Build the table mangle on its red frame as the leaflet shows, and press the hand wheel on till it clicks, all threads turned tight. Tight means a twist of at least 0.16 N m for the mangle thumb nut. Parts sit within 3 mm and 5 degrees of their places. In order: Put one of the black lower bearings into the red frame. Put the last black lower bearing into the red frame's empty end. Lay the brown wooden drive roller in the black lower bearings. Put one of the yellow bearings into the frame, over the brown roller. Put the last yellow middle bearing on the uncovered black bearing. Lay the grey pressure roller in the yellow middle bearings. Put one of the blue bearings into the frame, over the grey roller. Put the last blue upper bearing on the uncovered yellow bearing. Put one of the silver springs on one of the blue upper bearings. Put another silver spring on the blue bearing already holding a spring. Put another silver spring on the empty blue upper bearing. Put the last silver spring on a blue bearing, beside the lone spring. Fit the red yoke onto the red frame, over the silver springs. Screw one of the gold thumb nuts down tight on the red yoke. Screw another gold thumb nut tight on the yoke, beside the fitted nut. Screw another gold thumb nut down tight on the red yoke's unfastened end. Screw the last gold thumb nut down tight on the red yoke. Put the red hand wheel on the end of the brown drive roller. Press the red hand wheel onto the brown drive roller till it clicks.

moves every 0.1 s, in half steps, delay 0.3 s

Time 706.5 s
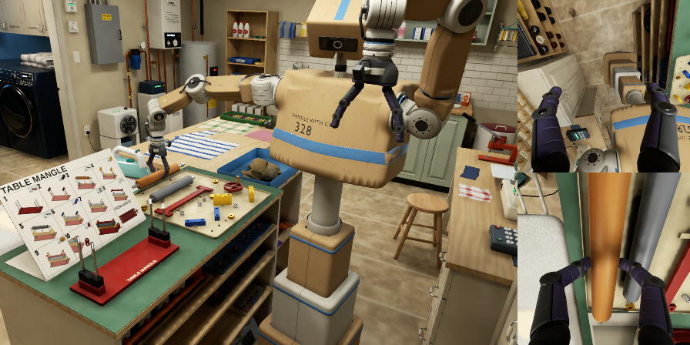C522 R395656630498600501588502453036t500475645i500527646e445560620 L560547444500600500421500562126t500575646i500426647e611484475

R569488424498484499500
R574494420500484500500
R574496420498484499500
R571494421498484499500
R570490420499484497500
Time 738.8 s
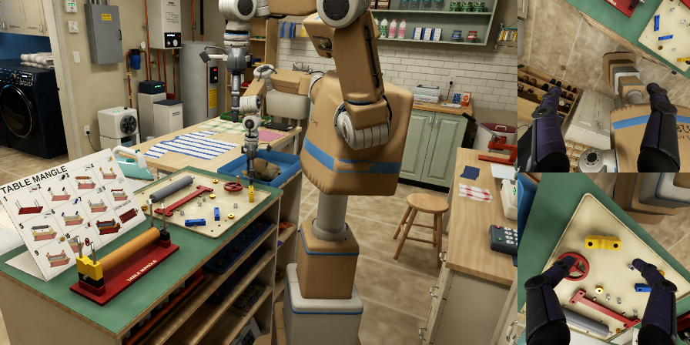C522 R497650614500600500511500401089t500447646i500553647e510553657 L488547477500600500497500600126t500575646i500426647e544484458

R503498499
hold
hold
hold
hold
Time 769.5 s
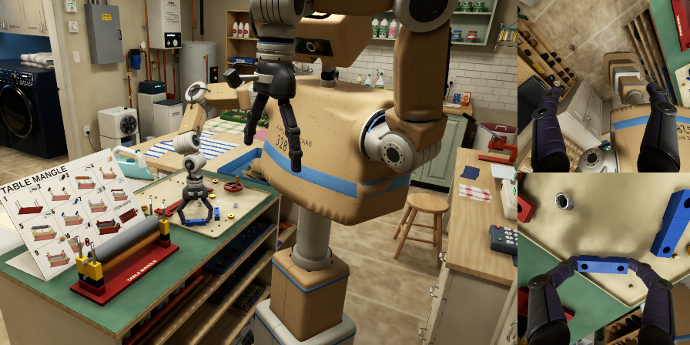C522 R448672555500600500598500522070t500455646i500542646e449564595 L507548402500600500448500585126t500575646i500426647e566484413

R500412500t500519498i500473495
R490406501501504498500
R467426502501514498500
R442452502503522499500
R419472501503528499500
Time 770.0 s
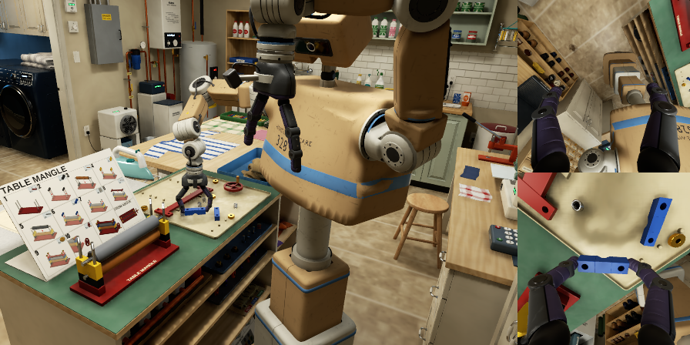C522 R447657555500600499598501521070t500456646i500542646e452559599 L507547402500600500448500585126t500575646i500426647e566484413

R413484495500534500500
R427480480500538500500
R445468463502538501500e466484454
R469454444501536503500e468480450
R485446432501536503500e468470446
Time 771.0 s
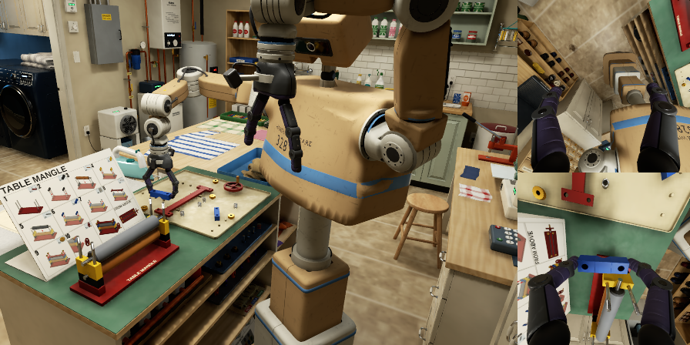C522 R421636539500600500593500463070t500456646i500542646e442548585 L507547402500600500448500585126t500575646i500426647e566484413

R499462452500524500500e492478452
R502478471500514500500e495492472
hold
hold
R502496501
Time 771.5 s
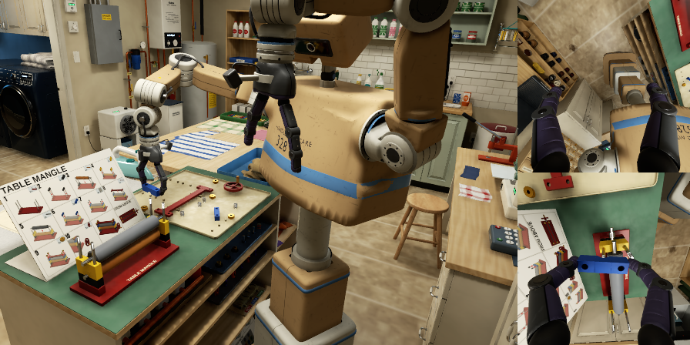C522 R419624522500600500579500439070t500456646i500542646e438536569 L507547401500600500448500585126t500575646i500426647e566484413

hold
B504502502
B510504505
B517507509
B524509513
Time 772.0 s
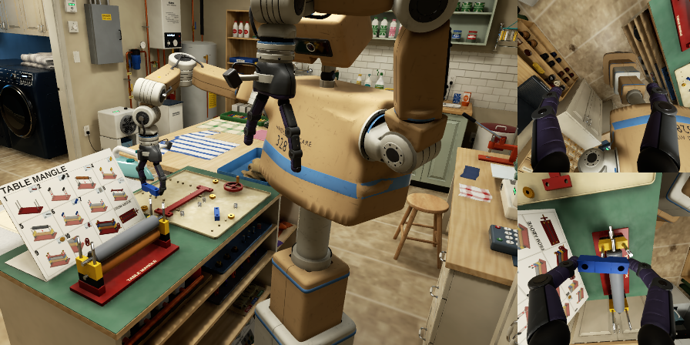C522 R419624521500600500579500438070t500456646i500542646e438536568 L507547402500600500448500585126t500575646i500426647e566484413

R502498497 B529512516
B534514518
B537515519
B539516521
B541517522
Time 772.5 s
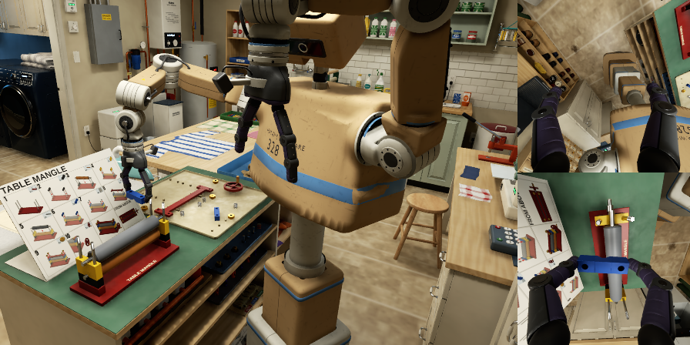C522 R410624505500600500581500442070t500456646i500542646e429536553 L504548389500600500444500583126t500575646i500426647e562484405

B540517522
B539516521
B535515519
B531513516
B525510513
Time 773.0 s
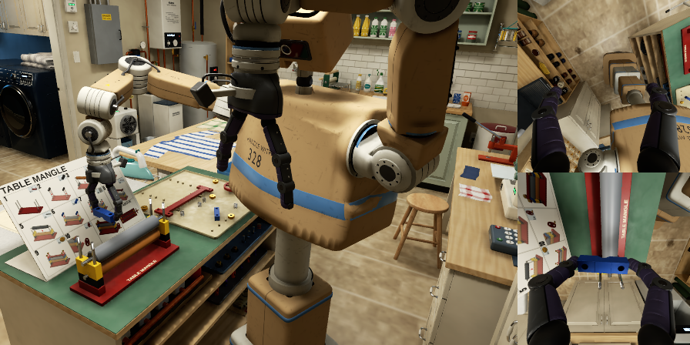C522 R397624475500600500586500449070t500456646i500542646e412536526 L499548367500600500437500578126t500575646i500426647e557484388

B519508510
B512505507
hold
hold
hold
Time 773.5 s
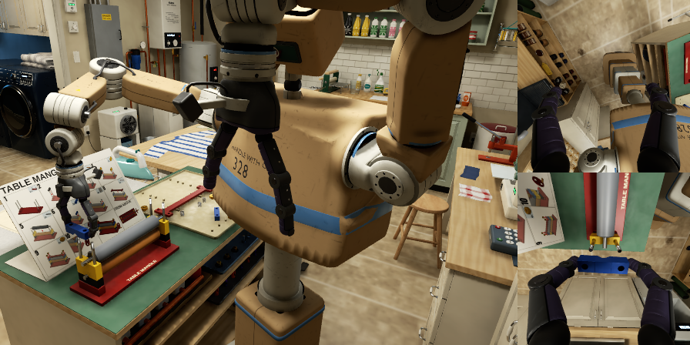C522 R390624455500600501588500453070t500456646i500542646e401536505 L498547352500600500434500575126t500575646i500426647e554484375

hold
hold
hold
hold
hold
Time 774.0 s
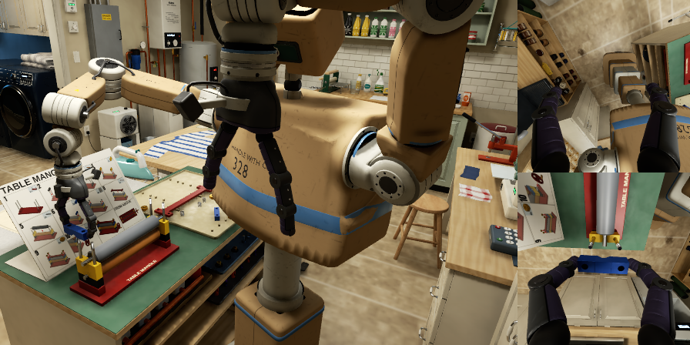C522 R390624454500600500588500453070t500456646i500542646e400536503 L498547352500600500433500574126t500575646i500426647e553484374

hold
hold
hold
hold
hold
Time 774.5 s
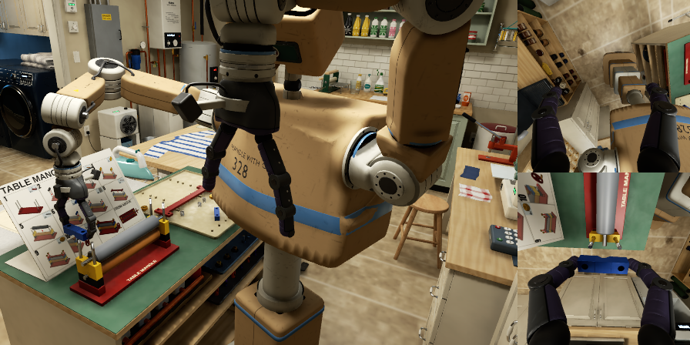C522 R390624454500600500588500453070t500456646i500542646e400536503 L498547352500600500433500575126t500575646i500426647e553484374

R512504511500498500500
R518514521500496500500e500502512
R516516520
R511512513
R508514507
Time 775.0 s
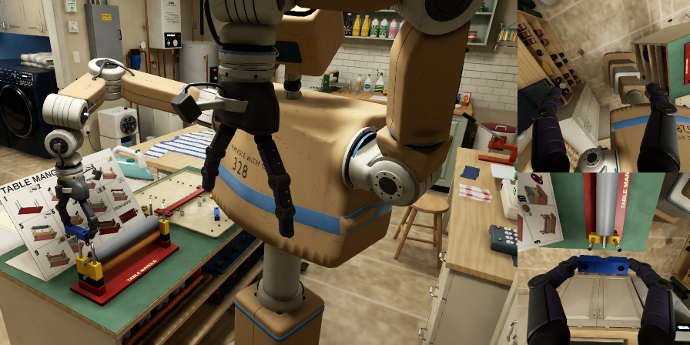C522 R391625456500600500589500454070t500456646i500542646e400536504 L498548352500600500433500575126t500575646i500426647e553484374

R504516500
R503530499
R503544499
R504554500
R503556502
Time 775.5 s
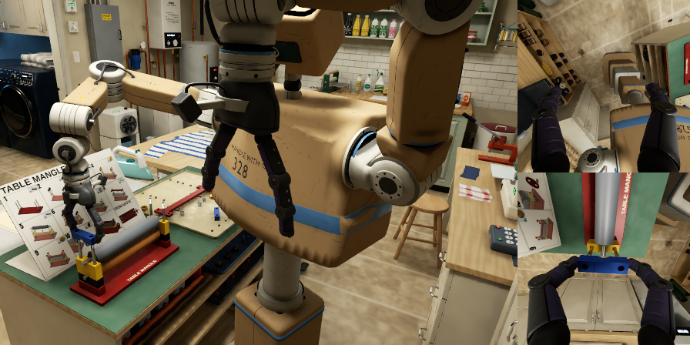C522 R392630458500600500589500455070t500456646i500542646e400538506 L498547352500600500433500574126t500575646i500426647e553484374

R503544502
R503528502
R504512500
hold
hold
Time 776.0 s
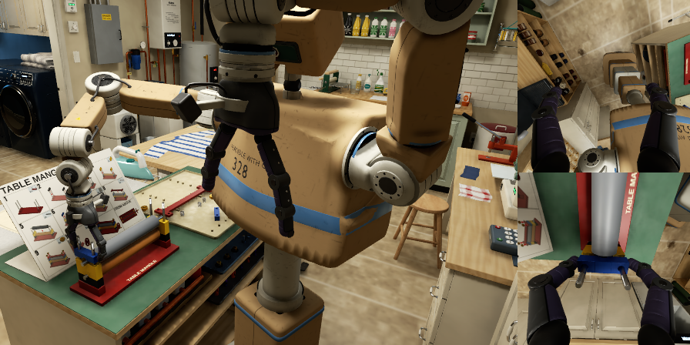C522 R392644458500600501589500455070t500456646i500542646e399546503 L497547352500600500433500575126t500575646i500426647e553484374

hold
R502498501t500514499i500480498
Rt500505500i500493500
R504496500t500499500i500501500
Rt500497500i500503500
Rt500495500i500504500
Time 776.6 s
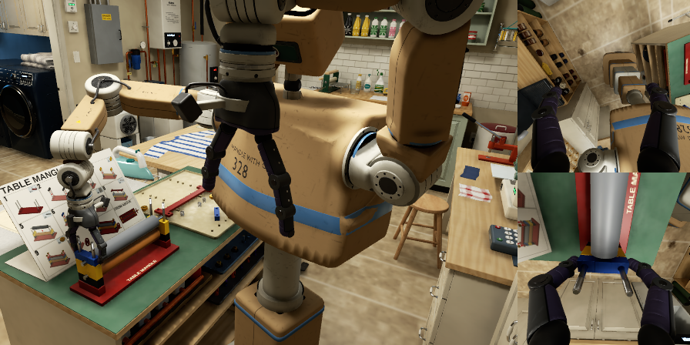C522 R392645458500600500589500455071t500456646i500543647e398547503 L498547352500600500433500574126t500575646i500426647e553484374

Rt500491500i500510500
Rt500493500i500508500
Rt500497500
Ri500501500
hold
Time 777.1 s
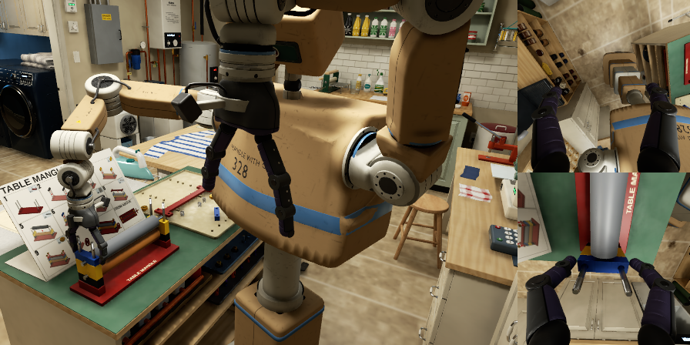C522 R392645458500600500589500455086t500448646i500550647e399547503 L498547352500600500433500574126t500575646i500426647e553484374

hold
R502496501
R502490501
R503468499
R504444500
R504422500e506458510
R504414500e509450509
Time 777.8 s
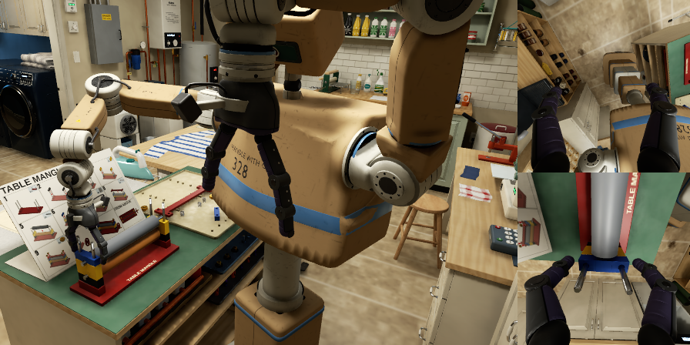C522 R392643458500600500589500455090t500446646i500553647e399545504 L497548352500600500433500575126t500575646i500426647e553484374

R503422499
R503442499
R503468499500500500500
hold
R503496502
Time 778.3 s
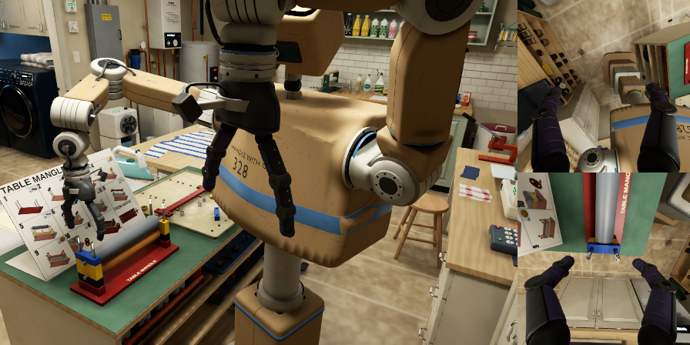C522 R392624458500600500589500455090t500446646i500553647e401535507 L498547352500600500433500574126t500575646i500426647e553484374

hold
hold
B497500491
B492500475
B487501459
B482501445
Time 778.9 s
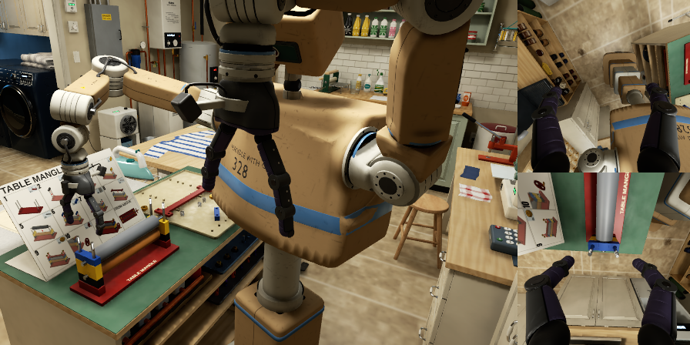C522 R392623458500600500589500455090t500446646i500553647e401535508 L497547352500600500434500575126t500575646i500426647e553484374

B479501438
B477501434
B478501436
B481501444
B485500455
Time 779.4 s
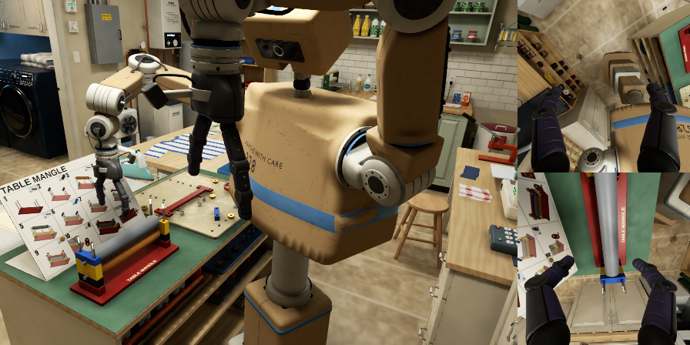C522 R403623488500600500579500439090t500446646i500553647e418535532 L487547364500600500448500586126t500575646i500426647e547484374

B491500472
B496500487
B497497487
B496492473
B494487456
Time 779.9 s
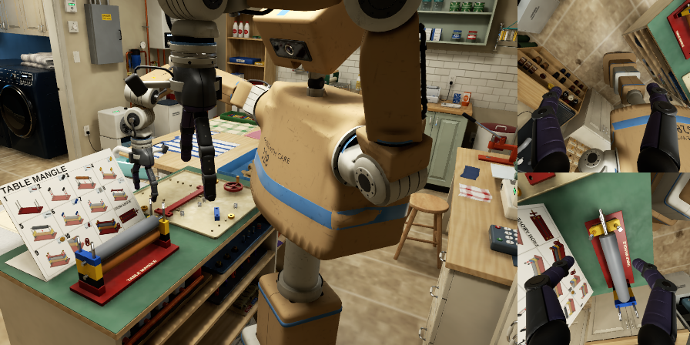C522 R417623511500600500568500427090t500446646i500553647e441535554 L479547375500600500463500593126t500575646i500426647e538484377

B493484445
B491482436
B491482433
B492483438
B493485447
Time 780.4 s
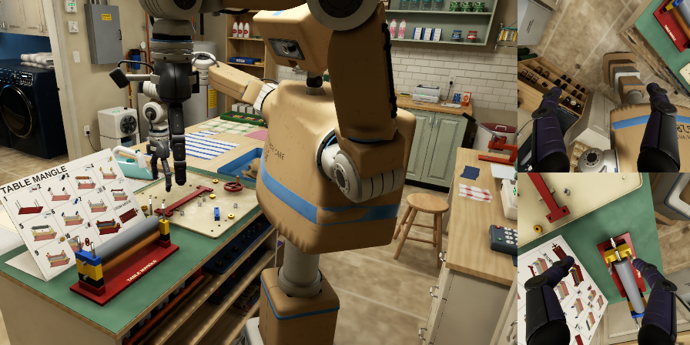C522 R426622535500600500557500418090t500446646i500553647e454535571 L468547391500600500477500597126t500575646i500426647e530484383

B494489460
B497494478
hold
hold
hold
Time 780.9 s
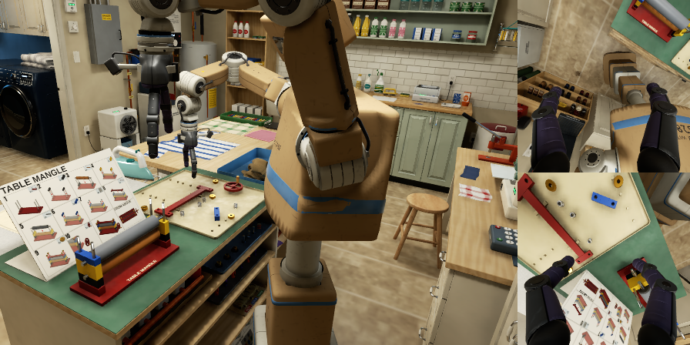C522 R443623563500600500540500408090t500446646i500553647e480535595 L457547414500600500496500600126t500575646i500426647e514484395

hold
hold
hold
hold
hold
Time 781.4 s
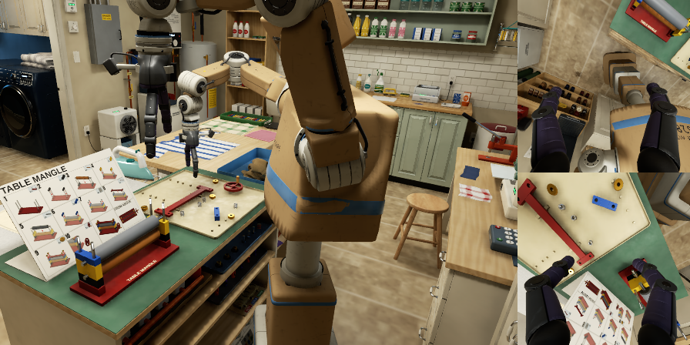C522 R444623563500600500540500408090t500446646i500553647e482535596 L457548414500600500496500600126t500575646i500426647e513484396

R520518504500506500500
R540542515500514500500
R555560524500518500500
R560566524500520500500
R563570523500520500500
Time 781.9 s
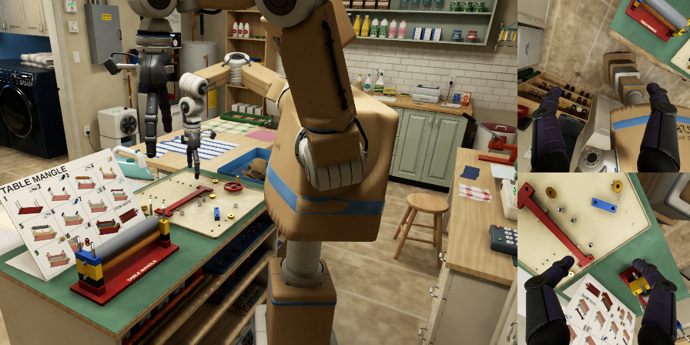C522 R446626564500600500537500407090t500446646i500553647e483536597 L457548414500600500496500600126t500575646i500426647e513484396

R561572522500520500500
R551576519500518500500
R538574514499512502500
R523562508499506502500
R511546501
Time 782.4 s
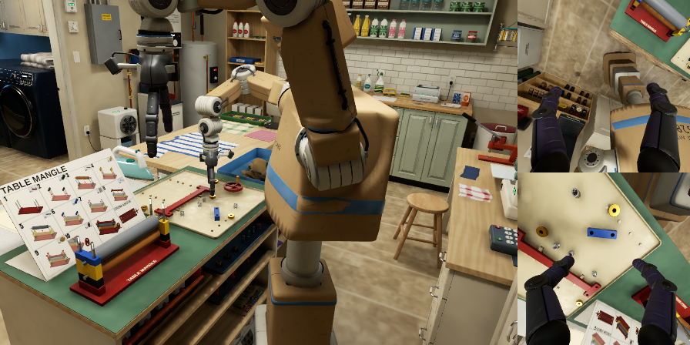C522 R462645571501600500519500402090t500446646i500553647e490547605 L457547414500600500496500600126t500575646i500426647e513484396

R505528498
R503512499e501518498
hold
hold
R502496497
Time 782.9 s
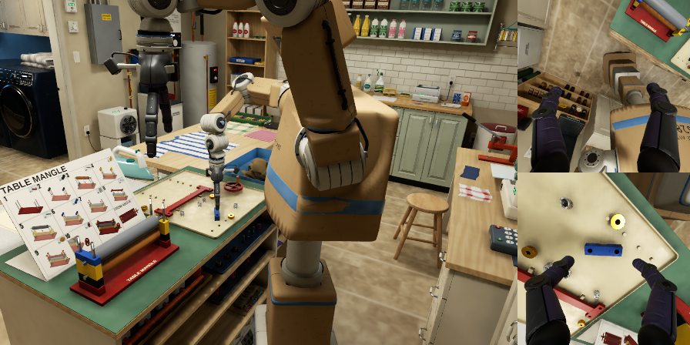C522 R465659573500600500515500401090t500446646i500553647e491555606 L457548414500600500496500600126t500575646i500426647e513484396

hold
R501500498
R501514498502502501500
R503530499
R503536499
R503536499500500500500
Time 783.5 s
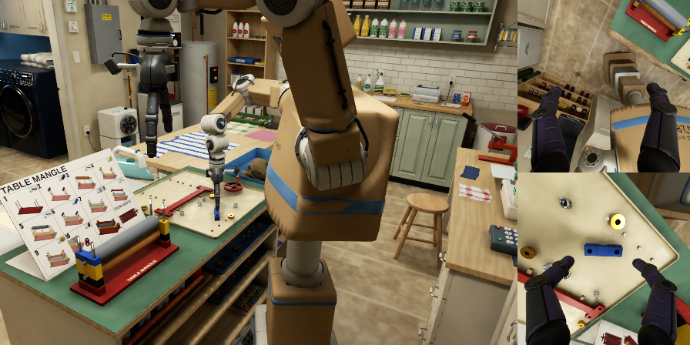C522 R465660573500600500515500401090t500446646i500553647e492557607 L457547414500600500496500600126t500575646i500426647e513484396

R501534498
R501528498
R503514499
R503502499
hold
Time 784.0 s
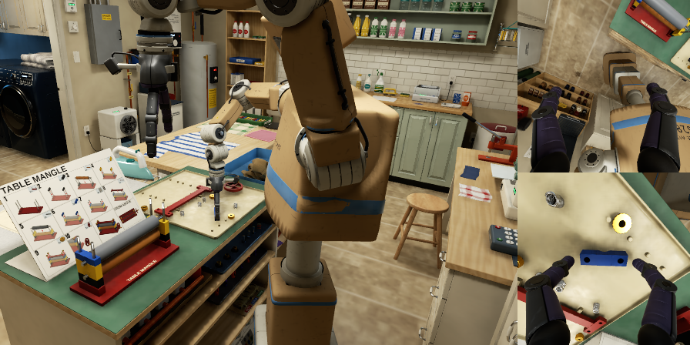C522 R465670573500600500514500401090t500446646i500553647e489562604 L457547414500600500496500600126t500575646i500426647e513484396

hold
hold
Rt500506500i500495500
Rt500512500i500489500
Rt500511500i500489500
Rt500507500i500489500
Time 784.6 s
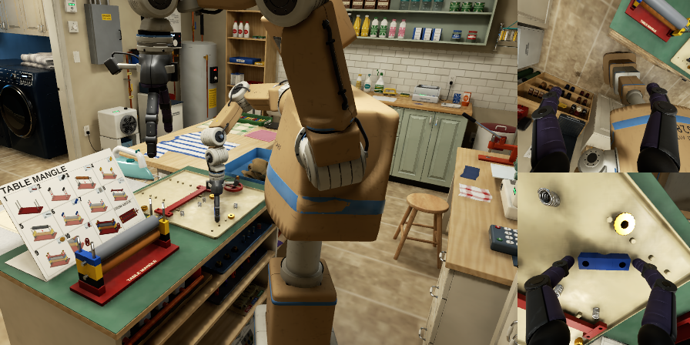C522 R465672573500600500514500401088t500448646i500552647e489563604 L457547414500600500496500600126t500575646i500426647e513484396

Rt500496500i500496500
Rt500503500i500487499
Rt500511499i500478497
Rt500516499i500478497
Rt500521497i500475495
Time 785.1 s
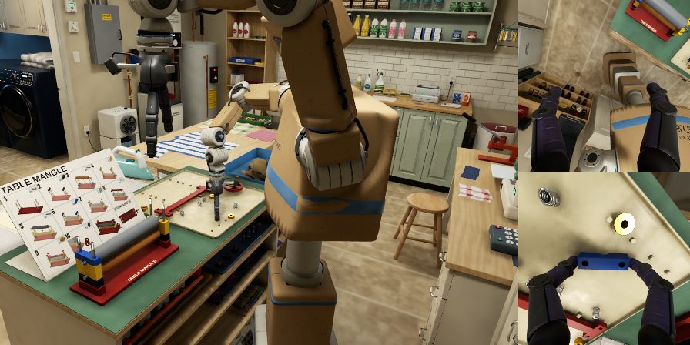C522 R465672573500600500514500401074t500453646i500544647e489563604 L457547414500600500496500600126t500575646i500426647e513484396

R503492499i500475495
R504466497i500474495
R502434497t500518498
R502412497
R499406493500496500500
R486424476501488498500e483462493
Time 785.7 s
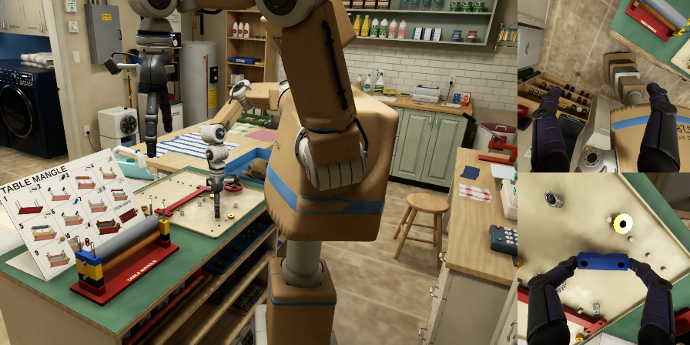C522 R465667573500600500514500401070t500455646i500542647e490562605 L457548414500600500496500600126t500575646i500426647e513484396

R470448456501480498500e454468468
R455466436501474498500
R447470423501468498500
R445462417500466500500
R448454421500466500500
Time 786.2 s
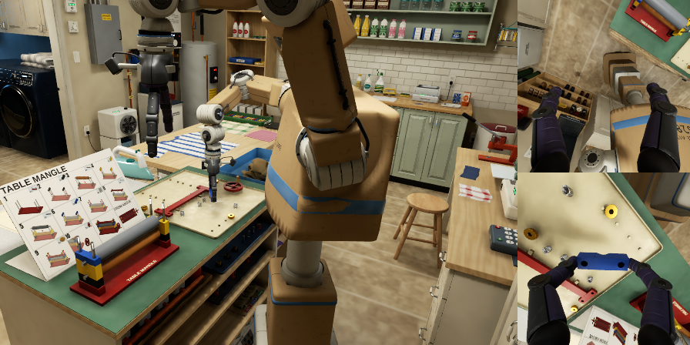C522 R461649567499600500524500403070t500455646i500542647e489552605 L457547414500600500496500600126t500575646i500426647e513484396

R449452424500466500500
R449452424500466500500
R448452421500466500500
R449452424499466502500
R447452423499466502500
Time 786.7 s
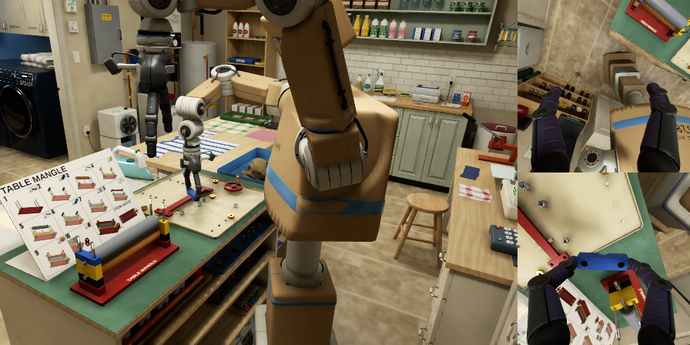C522 R445639546500600500554500416070t500455646i500542647e472546588 L457547414500600500496500600126t500575646i500426647e514484396

R447454423499466502500e473470409
R449464424500466500500e476478402
R450474424500468500500e483486399
R456486435499472502500
R466492449498478503500
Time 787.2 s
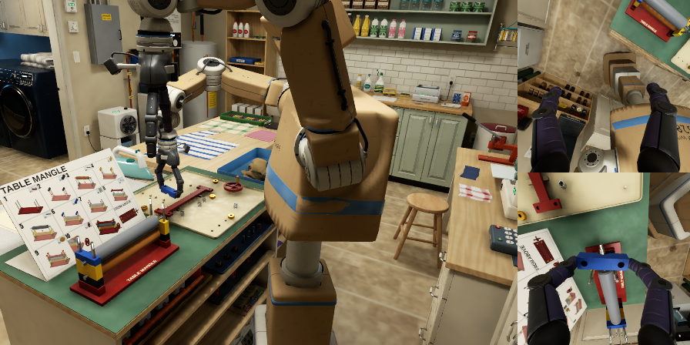C522 R430627525500600500578500437070t500455646i500542647e463538566 L457548414500600500496500600126t500575646i500426647e514484396

R484494475501488503500
R497496494
hold
hold
hold
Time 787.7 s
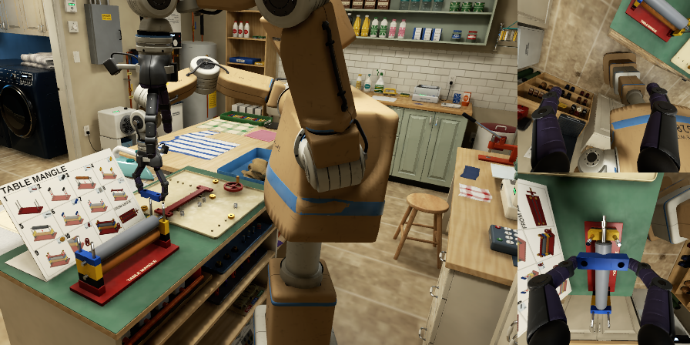C522 R421625512500600500589500454070t500455646i500542647e460537546 L457548414500600500496500600126t500575646i500426647e514484396

hold
R505498503
R506500506
hold
hold
hold
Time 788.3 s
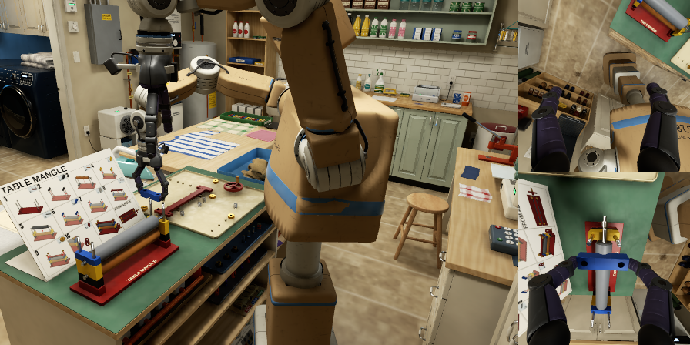C522 R421625513500600500588500453070t500455646i500542647e460537547 L457548414500600500496500600126t500575646i500426647e514484396

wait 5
R505498503
R511502513
R518506521
R517510519
R510512510498498499500
R504514505
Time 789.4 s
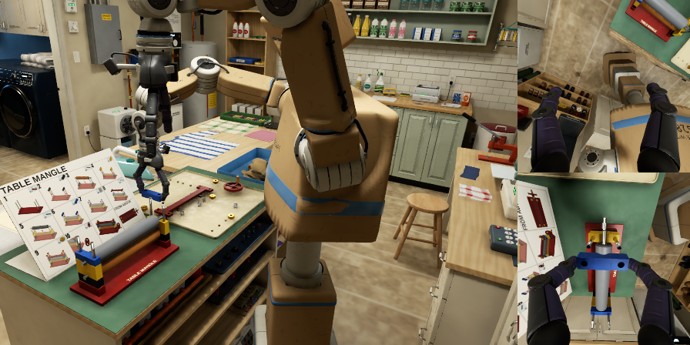C522 R422626514500600500588500453070t500455646i500542647e460537550 L457548414500600500496500600126t500575646i500426647e514484396

R502518501
R503532499
R504546500
R504554500
R504554500
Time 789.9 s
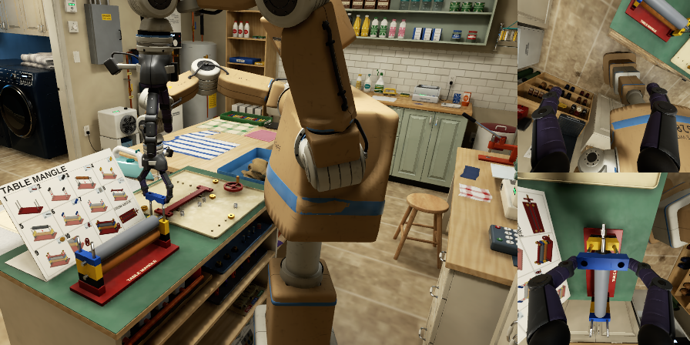C522 R423631516500600500589500454070t500455646i500542647e459541552 L457548414500600500496500600126t500575646i500426647e514484396

R504544500
R503528502
R504512500
hold
hold
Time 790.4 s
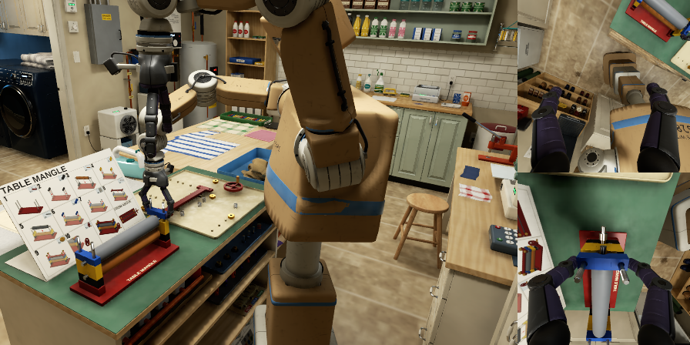C522 R424643516500600500589499454070t500455646i500542647e458548550 L457548414500600500496500600126t500575646i500426647e514484396

Rt500514499i500480497
Rt500505500i500493500
Rt500499500i500501500
R502496501t500497500i500503500
Rt500496500i500505500
Rt500491500i500511500
Rt500494500i500509500
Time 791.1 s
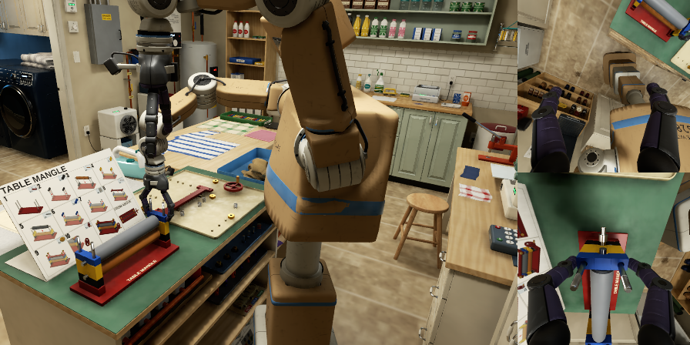C522 R424645516500600500589500454074t500453646i500543647e458549550 L457548414500600500496500600126t500575646i500426647e514484396

Rt500497500
Rt500501500
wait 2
R504496500
R504490500
R503462502
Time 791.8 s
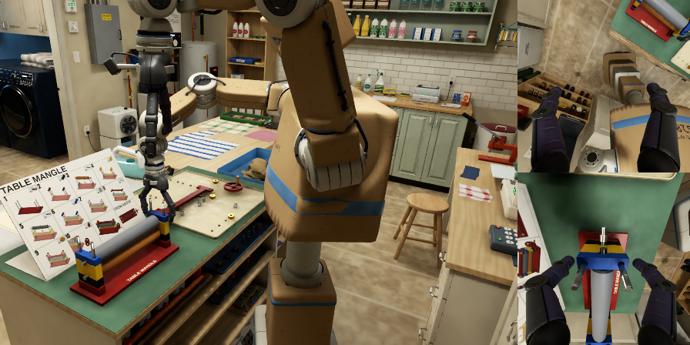C522 R423645516500600500589500454090t500447646i500553647e458549550 L457548414500600500496500600126t500575646i500426647e514484396

R503432502
R503410502502502501500
R505410503
R506440501501502498500
hold
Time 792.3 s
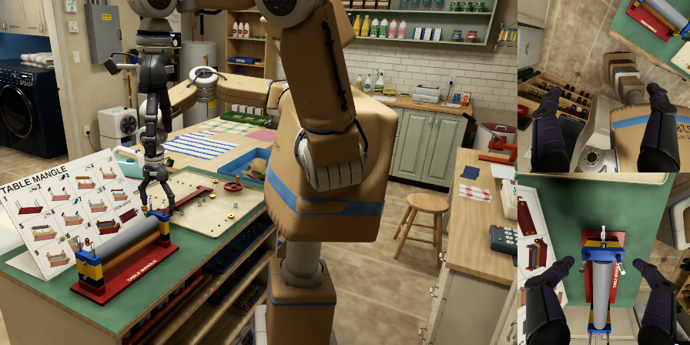C522 R424635516500600500589500454090t500447646i500553647e459545552 L457548414500600500496500600126t500575646i500426647e514484396

hold
hold
R506486517500512500500t500506500i500495500
R511476534500524500500t500512500i500489500e510476528
R516480545500532500500t500511500i500489500e512474536
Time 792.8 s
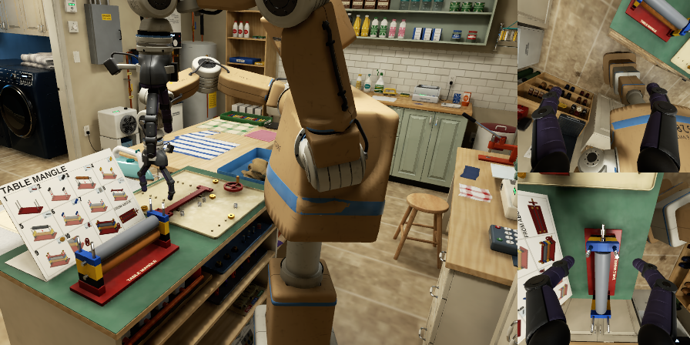C522 R424625517500600500588500453090t500447646i500553647e460537552 L457548414500600500496500600126t500575646i500426647e514484396

R519492552500536500500t500507500i500488500e512488545
R518498554500538500500t500504500i500488500
R517498553500538500500t500503500i500488500
R518498551500538500500t500510500i500488500
R519496549500536500500t500512500i500488500e514498540
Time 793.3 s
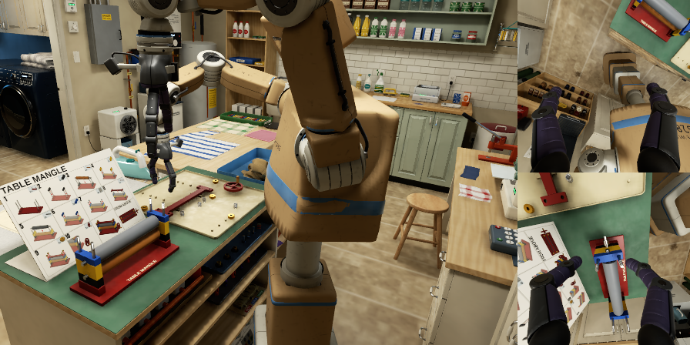C522 R427622527500600500573500432065t500459646i500540647e463533561 L457547414500600500496500600126t500575646i500426647e514484396

R518496551500536500500t500512500i500494500e517490535
R518496551500538500500t500501500e517494535
R519498549501538498500t500505499i500491498
R518498551501538498500t500504500i500498500
R518498551500538500500t500507499i500492498
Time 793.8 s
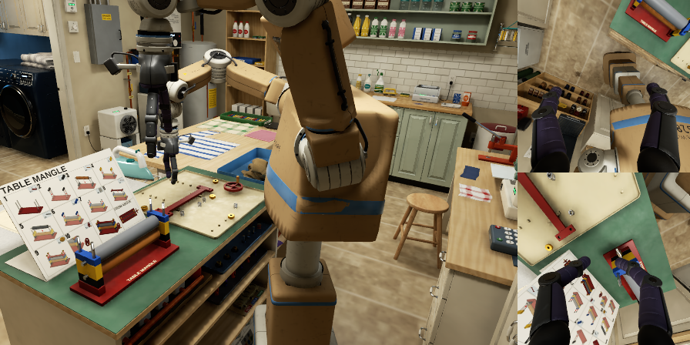C522 R431622541499600500545500411036t500473646i500525647e467533574 L457548414500600500496500600126t500575646i500426647e514484396

R518496551500538500500t500502500i500502500
R518496551500538500500
R518498551500538500500i500504501
R519500549500538500500
R519506549502538501500
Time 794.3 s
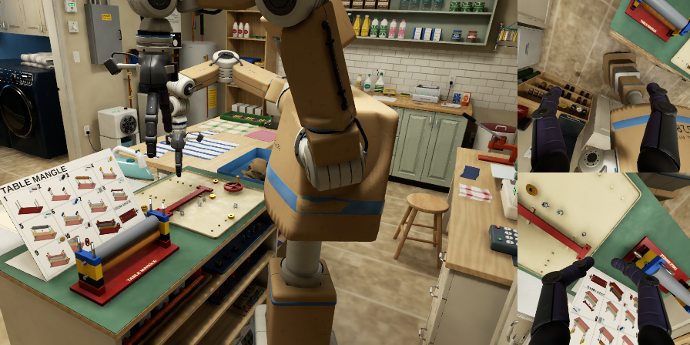C522 R435622555500600500511500401026t500477645i500520646e473534586 L457548414500600500496500600126t500575646i500426647e514484396

R518514551502538501500
R516524550501536498500
R517536548501536498500
R517544548502536501500e516524520
R517550548501538503500e520524522
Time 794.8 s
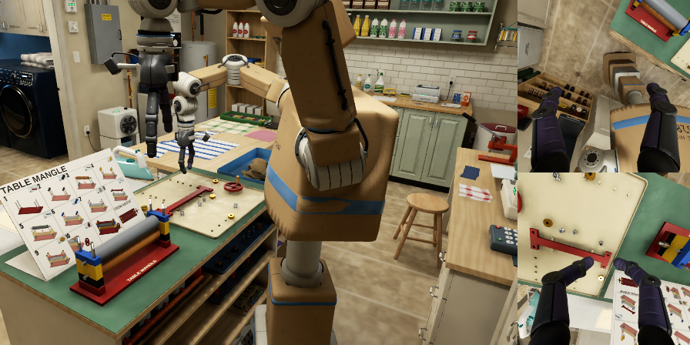C522 R439625569500600500475500403029t500477646i500523646e481537596 L457547414500600500496500600126t500575646i500426647e514484396

R517552548499538502500e520534522
R519552549500536500500
R517552548502536501500
R513558542502532501500
R512566532501526503500
